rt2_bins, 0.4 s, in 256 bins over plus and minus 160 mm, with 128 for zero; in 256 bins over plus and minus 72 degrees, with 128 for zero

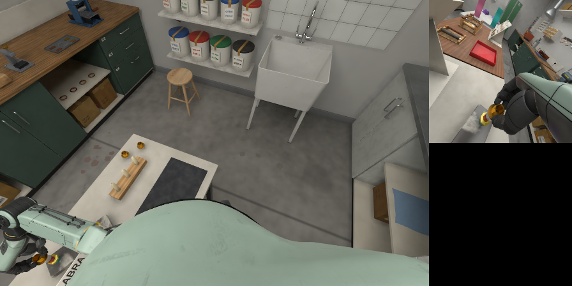R 349 577 144, -1 0 -100, -46 89 0, 21, tips 19 35 148, 31 75 150, 8 76 150, -14 52 68. Base. Camera 98 -22 953, 53 -18 -83, -32 -95 0

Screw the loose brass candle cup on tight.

0 128 128 128 127 128 76 241 129 131 128 128 127 128 128 127 128 128 128 128 128 128 128
